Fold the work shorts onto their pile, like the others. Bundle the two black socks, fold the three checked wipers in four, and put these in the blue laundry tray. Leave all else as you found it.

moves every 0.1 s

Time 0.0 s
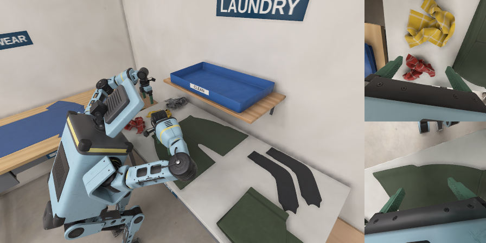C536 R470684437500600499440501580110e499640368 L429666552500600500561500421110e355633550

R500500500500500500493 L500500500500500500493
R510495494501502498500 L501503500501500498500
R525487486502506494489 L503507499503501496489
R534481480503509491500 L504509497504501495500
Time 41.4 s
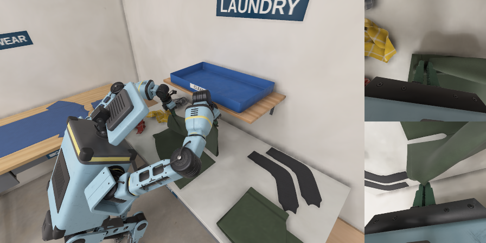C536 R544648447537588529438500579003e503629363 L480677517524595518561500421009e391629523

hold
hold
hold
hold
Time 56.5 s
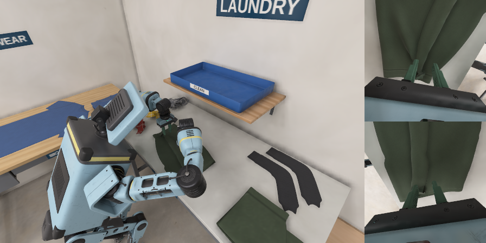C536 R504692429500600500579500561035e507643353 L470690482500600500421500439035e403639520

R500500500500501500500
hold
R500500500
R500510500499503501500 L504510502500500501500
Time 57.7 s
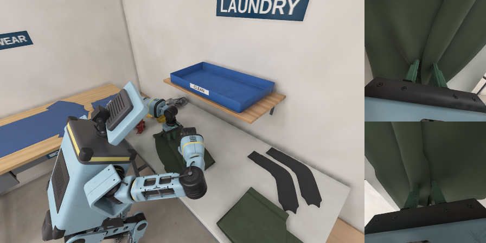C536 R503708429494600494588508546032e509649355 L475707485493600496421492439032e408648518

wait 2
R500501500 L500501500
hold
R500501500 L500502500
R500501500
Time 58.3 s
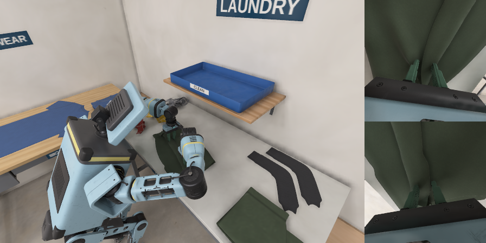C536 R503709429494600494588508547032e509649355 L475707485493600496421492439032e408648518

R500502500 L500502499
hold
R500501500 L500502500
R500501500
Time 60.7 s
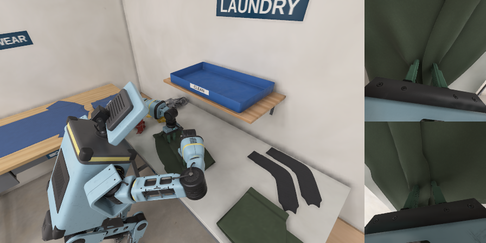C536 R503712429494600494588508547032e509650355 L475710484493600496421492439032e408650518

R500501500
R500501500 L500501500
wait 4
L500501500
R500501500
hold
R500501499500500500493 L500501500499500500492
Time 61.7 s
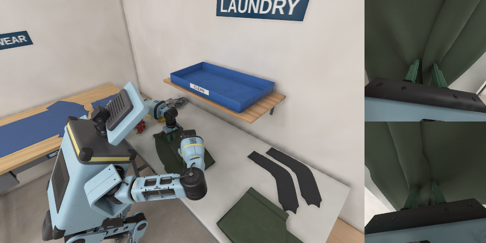C536 R503712429494600494588508547032e509651355 L475710484493600496421492439032e408650518

R500501499 L499501499
R500501499500500500490 L499501499500500500490
R499501499 L499501499
R499501499500500500493 L499501499500500500492
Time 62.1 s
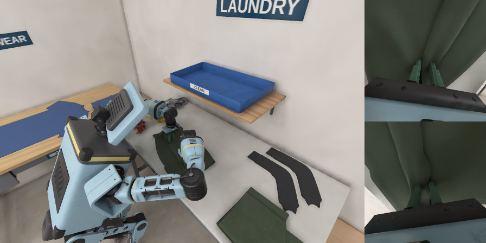C536 R503712428494600495588508547021e509651355 L474711484494600495421492439021e408650519

hold
R499501500500500500495 L499501500500500500496
R499501499
L499502500
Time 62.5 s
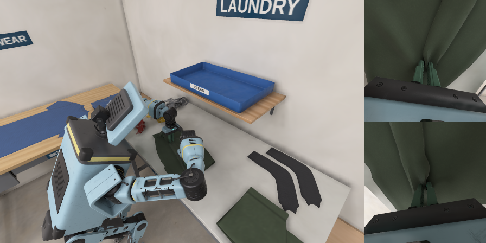C536 R502712428494600495588508547009e509651355 L474710484494600495421492439010e408650519

hold
R500501500500500500497 L499501500500500500496
hold
R499501499 L499501499
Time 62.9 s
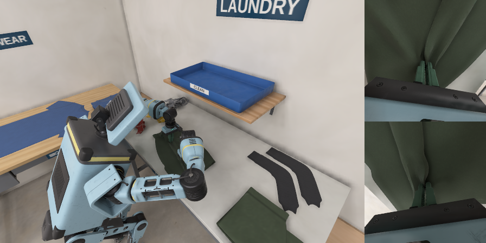C536 R502712428494600495588508546006e509651354 L474710484494600495421493439005e408650519

hold
hold
hold
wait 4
R498492498502500498500 L497491498502500499500
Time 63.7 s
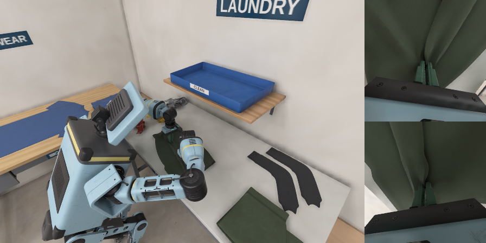C536 R502712428494600495588508546006e509651354 L473710483494600496421493439005e408650519

R495482496504500496500 L495482497503500497500
R493480494505500495490 L494481495504500495500
R492485493504500494500 L492486494505499494500
R490489492505499494500 L490489492505500494500
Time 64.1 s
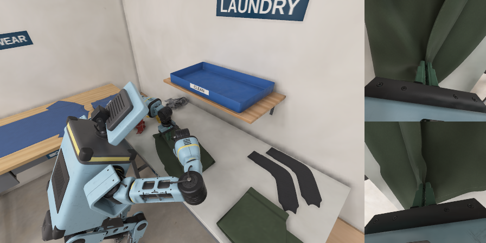C536 R498705425503600502588497547004e508648349 L470703481502600502421503439004e404645520

R488491490506498493500 L488491490505500493500
R485493487505498493500 L485493487506500493500e490484502
R484496486505498493500 L483495487506500494500
R490498491 L489498492503500496500
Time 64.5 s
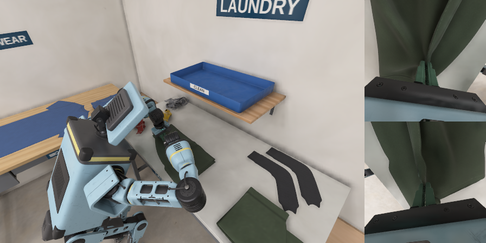C536 R493702421512599510586484548004e506647341 L465700476512599510422515439004e400638521

R497500497
hold
L500500500
hold
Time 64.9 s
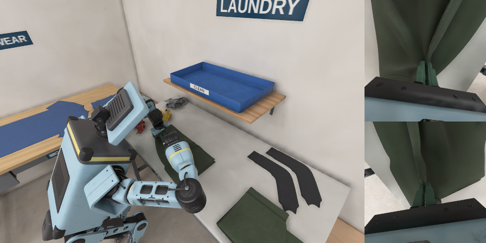C536 R492702420513599510586484549004e506647340 L464700476513599510422517439004e400638522

hold
hold
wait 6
R500500500500500499500
R500500501 L500500501
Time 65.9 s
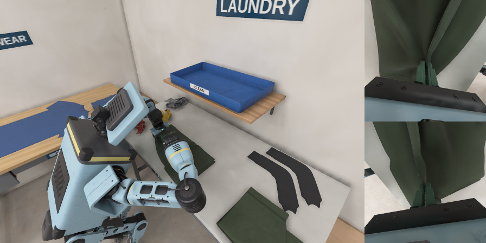C536 R492702420513599510586483549004e506647341 L464700476513599510422516440004e400638522

R500500502 L500500502 B499498500
R500500504 L500500504 B498497500
R500500505 L500500505 B497495500
R500499507 L500500507 B495494500
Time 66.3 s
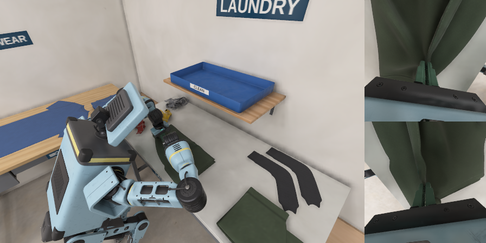C536 R492702420514599510586483549004e507646341 L464700476513599510422516440004e399638521

R500499509 L500500509 B494493500
R499500509 L500499510 B494492500
R499500511e501495509 L500500512 B493491501
R500500513 L500500512 B492490501
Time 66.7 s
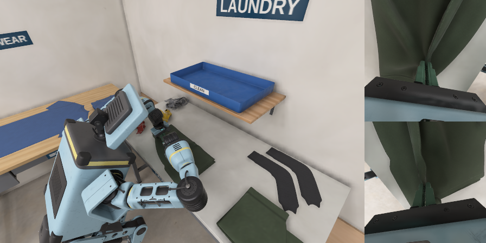C536 R492702420513599510586483549004e507645341 L464700476513599510422516439004e397639518

R500499514 L499500513 B492489500
R500500514 L500500514 B492488500
R500500514501500500500 L500500515 B491488500
R500500515 L500500515 B490488501
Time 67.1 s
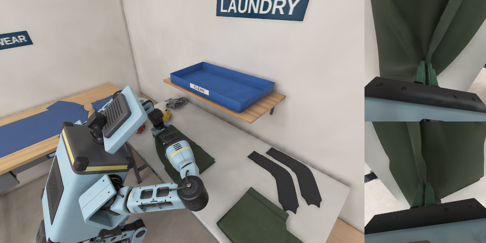C536 R492702420513599511586483549004e508644341 L464700476513599510422516439004e394640515

R499499516 L499499515 B490487501
R499500516 L500500516 B490487500
R501500515 L501500516e493500504 B490487500
R500500515 L500500515e494499503 B491487500
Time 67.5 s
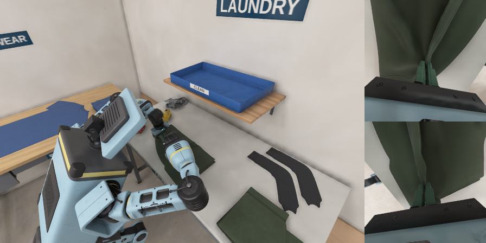C536 R492702420513599511586483549004e508644341 L464700476513599510422516439004e391641510

R499499515 L500499515e494499503 B491488501
R500500515 L500500515 B491489501
R500500514 L499500514 B491489500
R500500513 L499500512 B492489500
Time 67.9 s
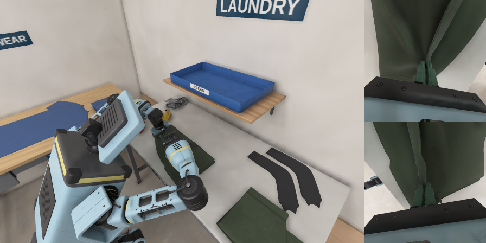C536 R492702420513599511586483549004e508644341 L464700476513599510422516439004e388642505

R500500511 L500500511 B493490500
R500500510 L501500510 B494492500
R500499509 L500500509 B495493500
R499499508 L499500508 B495494501
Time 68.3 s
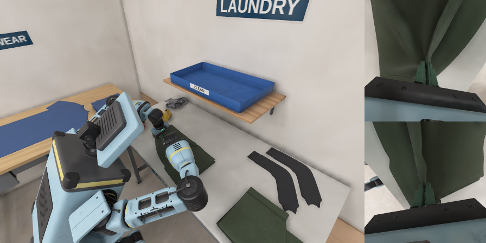C536 R493702420513598511586483549004e508644341 L464700476513599510422516439004e387642501

R500500506 L500500506 B496495501
R500500504 L500500504 B497497500
L500500503 B499498500
R500500501
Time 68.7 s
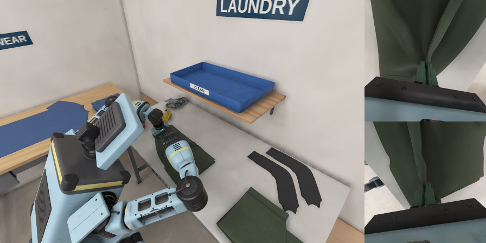C536 R492702420514598511585483549004e508644341 L464700476513599510422516439004e386643500

hold
hold
hold
R494502497502499497500 L497502499499500501507
R489504494504499494500 L493505498499501502510
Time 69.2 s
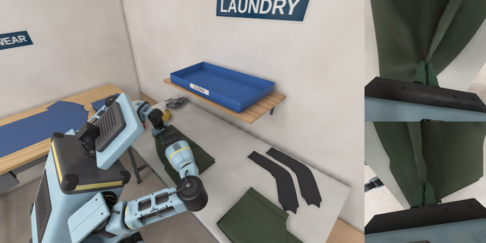C536 R492702420515598512585481549004e508644340 L464701476512599510422516439011e386643500

R488504493505499493500 L491507496498501503500
R490505492504498493500 L490509494497500504500
R492507492504498493500 L489510491496500504500
R492507493505498494500 L488510490497500504500
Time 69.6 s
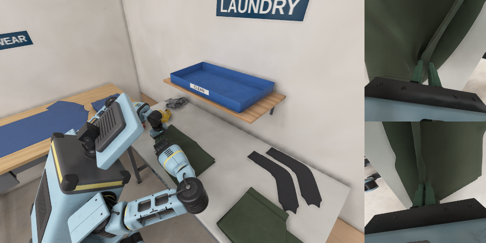C536 R487704417525595519581468550004e508643338 L459704473507600506421509439014e385645501

R493506494504498494500 L488508490497500503500
R494506494503499494500 L487507490498500503500
R495506495503499495500 L487506490498500502500
R495506495503499496500 L487506490499500502500e495499502
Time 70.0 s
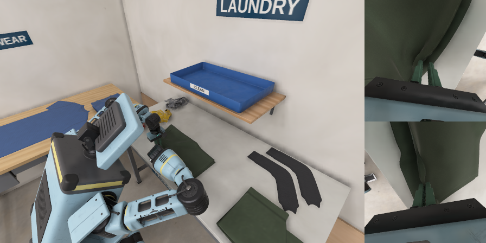C536 R484707414533591525577459549004e508644337 L453708469503600502421504439014e383647502

R496505496503499496500 L487504489499500502500e496497501
R497504496502498496500 L487503489
R497505497502498496500 L487503489499500501500
R498504498503499496500 L487502490498500502500
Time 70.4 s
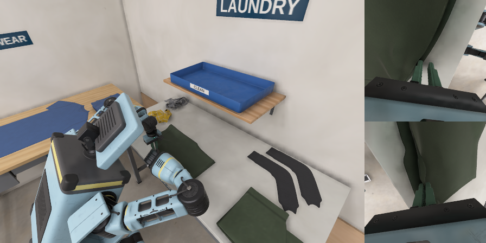C536 R482709413538588529573452549004e508645338 L448709464501600501421502439014e381646503

L492501493
hold
hold
L500500500
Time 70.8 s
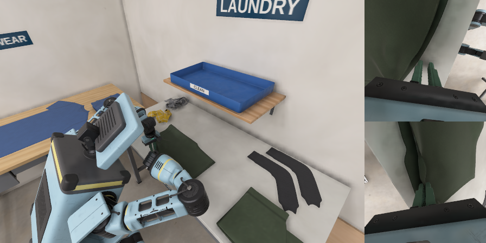C536 R482710412539587531572450549004e508645338 L446710462500600500421500439014e381647503

R500501500500500500510
R499502499497500503506 L499497501
R499502499494500507509 L498493503
R499502499492500508500 L498491504
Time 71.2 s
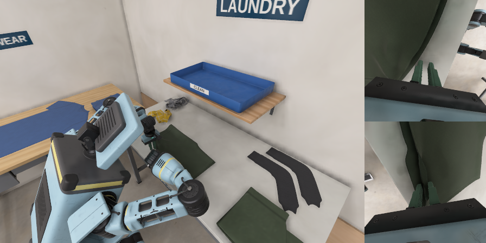C536 R482710412533591526575458551016e509645337 L445708463500600500421500439014e380646503

R498503499492500509500e499499502 L498491504
R497503498492499509500 L498491506
R497502497493499509500 L499491507
R496502497493499509500 L500491508
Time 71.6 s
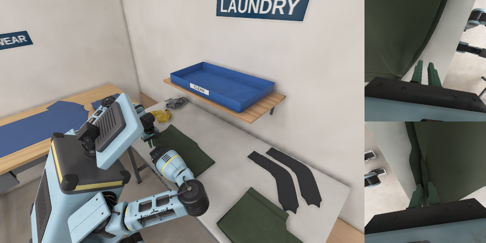C536 R481712411520597515579475556016e509646338 L444704466500600500421500439014e378645504

R495502496492500509500 L501491510
R494502495493499508500 L501491512
R493501495494499508500 L500489513
R492501493494499507500 L501486517e493492500
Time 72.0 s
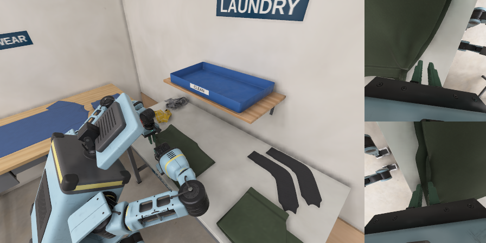C536 R478712409507600505581491559016e509647338 L445699471500600500421499439014e376644504

R489501491495498505500 L502485521500500500503
R489500492496498504500 L503485523
R492499494497498504504 L504485523500500500505
R498496497498499503500 L504485523
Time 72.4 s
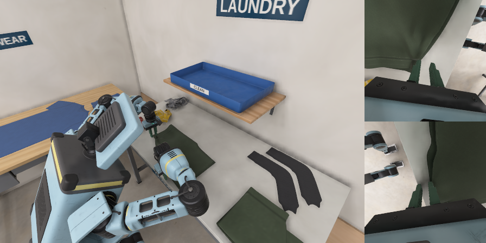C536 R474712406502600501579498561017e509648339 L446693480500600499421499439022e373642504

R502491500499500501507e499493498 L505487523501500500506
R506482503e497489500 L506488523
R509476505500500500503e497489499 L506488522500500499506
R512469508e496485499 L506489522500500499500
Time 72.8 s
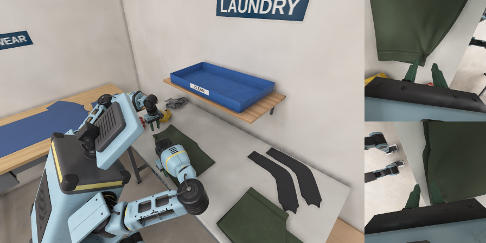C536 R477703407500600500579500561027e508644338 L449687491500600499421500439034e373641504

R515464510500500500503 L507490523501500500506
R518459512 L508490523
R520459513 L508492521
R514473509 L505495514
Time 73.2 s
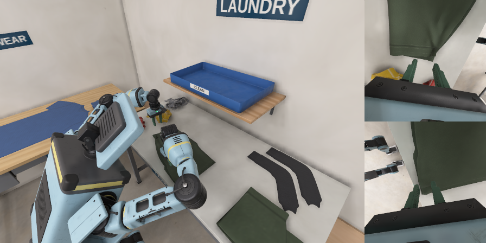C536 R485686413500600500579500561030e506638339 L452683500500600500421500439040e376640503

R505490503
hold
hold
hold
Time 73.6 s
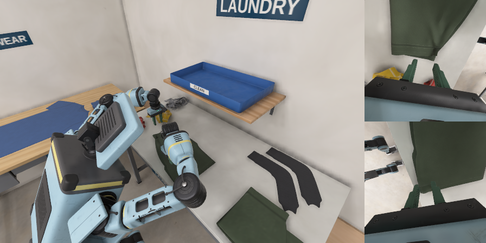C536 R486685413501600500579500561030e506637339 L452683501500600500421500439040e376640503

R500496500e502504501 L500496500e501505502
R500489500e503506503 L500488500e503510503
R500481500e503504504 L500480500500500499500e506510502
R500476500501499500500e502501505 L500475499e508506500
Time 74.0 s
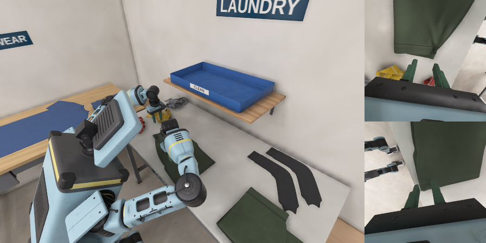C536 R486679413501600500579499561030e507638340 L452676501501600500421501439040e378643504

R500476500e500495504 L500475500e508498499
R500479500e499492504 L500478500e507494498
R499481500e499491504 L500481500e506494497
R500480500e499489503 L501481500e505492497
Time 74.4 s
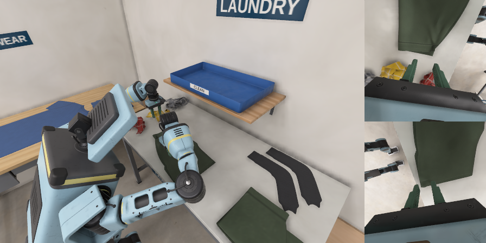C536 R485669413501600501579499562030e507635342 L452666501501600500421501439040e381642502

R500478500e498489504 L501479500e506491495
R500478500e498490505 L500478500e505490496
R500483500e498493505 L500483500e503488496
R500490500499500500500e499496503 L500491501e500487498
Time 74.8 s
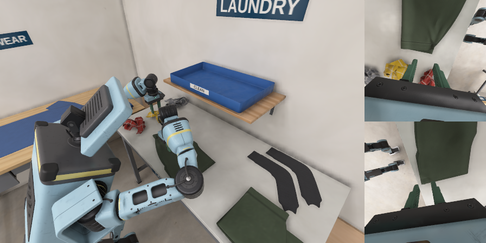C536 R485661413501600500579499561030e506631343 L452658501501600500421501439040e383637501

R501497501e499502504
L500502500
R500501500
hold
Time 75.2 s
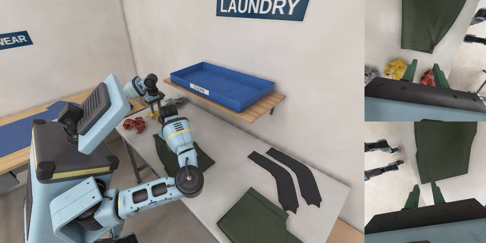C536 R486661413501600500579500561030e506632344 L452658501500600500421500439040e382635501

hold
R497504507500507500500e498494505 L495500502500499499500
R494508515500514499503e496488509 L491502503501497499500e487500505
R492510519500516499500e494486512 L489503504501496498500e485497506
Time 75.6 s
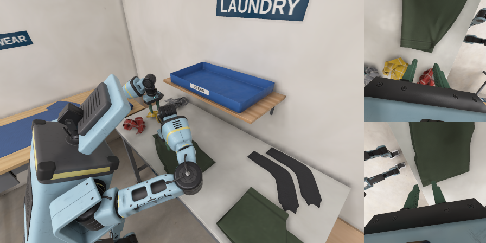C536 R485663416501600499585499553032e505630346 L450659501501600501422502437040e379635502

R491510519500516499500e493486513 L489502504501497497503e483499506
R492510518500516499500 L489503503501497498500e481499506
R493510517501515499500 L489504503501496498500e484497505
R493511517500515499500 L489503503501496498500e484498504
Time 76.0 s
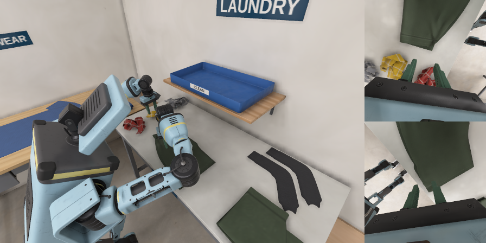C536 R481668425503600499596498528033e502627353 L445660503505600503427506432043e372635505

R493509518500516499503 L489502503501497497500e484496504
R492512518500516499500 L488505504501497498500e484497504
R492511518500516499500 L489503504501496498500e485498503
R493509518501515498500 L490501503501496498500
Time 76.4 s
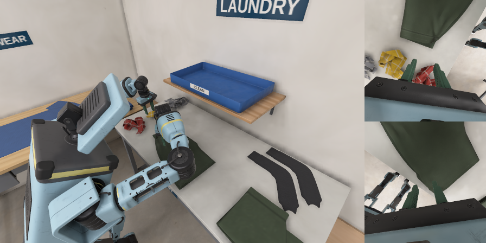C536 R478672433504600498600496504036e499627361 L440661505509599505431510429043e364634506

R493510518501515498500 L489503503501497498503
R492512517500516499500 L489505503501497498500
R492510518500516499503 L489503504502497497500
R492511517500515499500 L489503504502496498500
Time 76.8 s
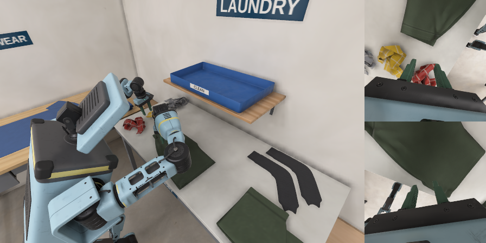C536 R474677441506600496598494480039e495628369 L435663507512599508434514426046e358635508

R492510517500515499500 L489503503501496498500
R493510518500516499500 L489503503501497498500
R493511518500516499503 L489503504501497498500
R492511517500515499500 L489503504501497498500
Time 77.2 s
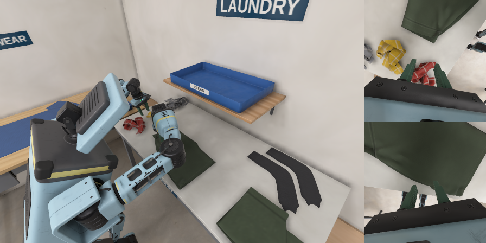C536 R471682449506600494590492458042e490630377 L431664508515598510439517423046e351636508

R492510517501515499500 L489503503501497498503
R492510518501516499500 L489503503501496498500
R492510518500516499500 L489503504501496497500
R492511518500516499500 L489503504501497497500
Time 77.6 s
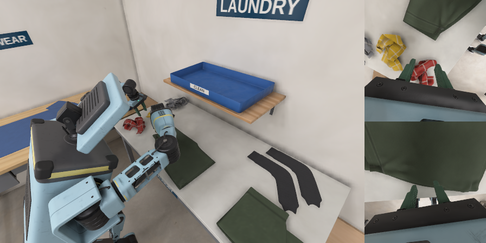C536 R468687456506600493577491437042e483632385 L426666510518598513444521420049e344637508

R492511517500515498503 L489503504501497498500
R493510517500515498500 L489503503501496498500
R493509516500515499500 L490503503501496498500
R496506510501509499500 L494502502
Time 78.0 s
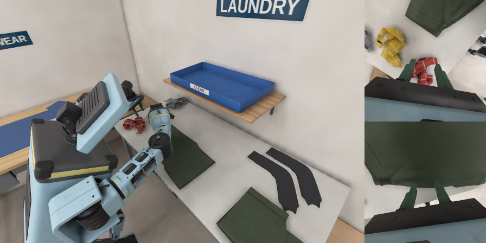C536 R465691463506599491561489422045e475635392 L421667512520597516449524417049e338638508

hold
R501500500500500500500
hold
hold
